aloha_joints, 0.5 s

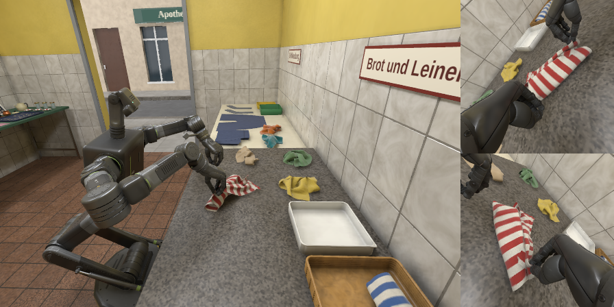R joints 121 59 -95 115 -99 68 -138, 514 -210 84, -1 0 -100, 95 31 0, 0, tips 15 35 124, 22 47 125, 6 48 126, -12 47 122, -28 49 109. L joints 105 31 -76 111 72 -78 47, 495 16 84, 0 0 -100, -83 56 0, 0, tips 14 -42 123, 22 -51 126, 3 -49 125, -12 -51 122, -28 -53 109. Torso joints 169. Base. Camera 564 -1005 604, 1 91 -41, 100 -3 -3
[1.835, 0.542, -1.329, 1.939, 1.262, -1.360, 0.827, 0.00, 0.014, -0.042, 0.123, 0.022, -0.051, 0.126, 0.003, -0.049, 0.125, -0.012, -0.051, 0.122, -0.028, -0.053, 0.109, 2.111, 1.036, -1.661, 2.013, -1.725, 1.187, -2.414, 0.00, 0.015, 0.035, 0.124, 0.022, 0.047, 0.125, 0.006, 0.048, 0.126, -0.012, 0.047, 0.122, -0.028, 0.049, 0.109, 0.169, 0.000, 0.000, 0.000]

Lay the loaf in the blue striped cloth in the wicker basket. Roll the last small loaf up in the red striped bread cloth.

[1.845, 0.516, -1.319, 1.861, 1.283, -1.358, 0.772, 0.05, 0.014, -0.032, 0.125, 0.022, -0.060, 0.128, 0.003, -0.058, 0.126, -0.013, -0.061, 0.123, -0.030, -0.063, 0.111, 2.110, 1.035, -1.661, 2.013, -1.723, 1.187, -2.416, 0.00, 0.020, 0.069, 0.107, 0.018, 0.028, 0.115, 0.005, 0.036, 0.119, -0.012, 0.047, 0.122, -0.028, 0.049, 0.109, 0.169, 0.000, 0.000, 0.000]
